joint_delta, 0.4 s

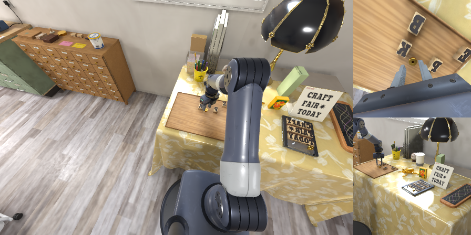R joints -13 59 69 0 52 -32, 591 124 55, 1 -1 -100, 72 -70 1, 36. Torso joints 498. Base. Camera 10 173 751, 54 15 -83, 26 -96 0

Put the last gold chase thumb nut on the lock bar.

R502504499500496498500 B500500500
